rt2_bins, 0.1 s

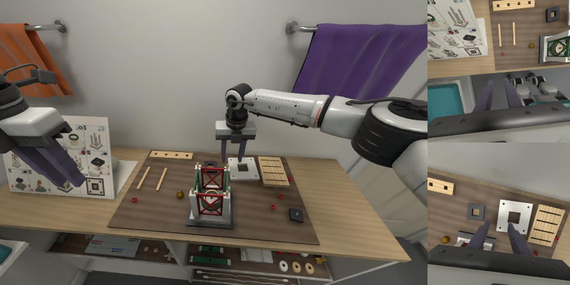R 572 -33 946, 5 0 -100, 8 -100 0, 52. L 333 343 1097, 0 0 -100, 6 -100 0, 31. Base. Head 4 40. Camera 155 6 1375, 76 6 -64, 8 -100 0

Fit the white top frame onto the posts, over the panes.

0 132 125 118 128 132 129 151 128 128 128 128 128 128 194 128 128 128 128 128
